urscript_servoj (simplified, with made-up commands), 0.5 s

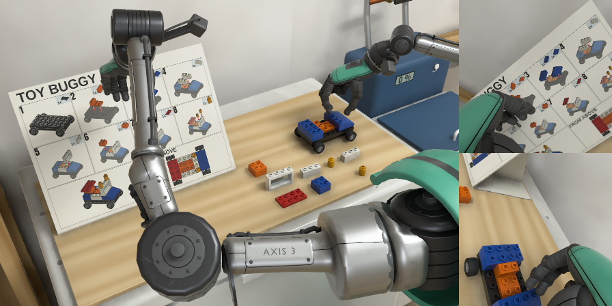R joints 74 43 -65 91 76 -58 -1, 591 -100 91, 3 7 -100, 71 70 7, 28, tips 15 25 124, 24 68 126, 6 68 126, -10 40 66, -21 39 59. L joints 87 71 -49 93 76 -86 17, 541 407 284, 0 0 -100, -100 0 0, 96, tips 15 12 123, 21 -106 124, 4 -106 125, -13 -107 122, -28 -104 102. Torso joints 243. Base. Camera -209 610 759, 71 -36 -61, -47 -88 -3
right: servoj([1.2990, 0.7499, -1.1279, 1.5923, 1.3326, -1.0165, -0.0246])
right: rq_move(181)
right: set_thumb([0.015, 0.025, 0.124])
right: set_index([0.024, 0.068, 0.126])
right: set_middle([0.006, 0.068, 0.126])
right: set_ring([-0.010, 0.040, 0.066])
right: set_little([-0.021, 0.039, 0.059])
left: servoj([1.5185, 1.2444, -0.8563, 1.6228, 1.3316, -1.5017, 0.2961])
left: rq_move(0)
left: set_thumb([0.015, 0.012, 0.123])
left: set_index([0.021, -0.106, 0.124])
left: set_middle([0.004, -0.106, 0.125])
left: set_ring([-0.013, -0.107, 0.122])
left: set_little([-0.028, -0.104, 0.102])
set_torso([0.243])
set_base([0.000, 0.000, 0.0000])

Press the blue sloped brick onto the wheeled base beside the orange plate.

right: servoj([1.3123, 0.5786, -1.0327, 1.1943, 1.7870, -1.2879, -0.9824])
right: rq_move(191)
right: set_thumb([0.015, 0.027, 0.124])
right: set_index([0.024, 0.066, 0.126])
right: set_middle([0.006, 0.065, 0.125])
right: set_ring([-0.010, 0.041, 0.066])
set_base([0.000, 0.000, -0.0001])
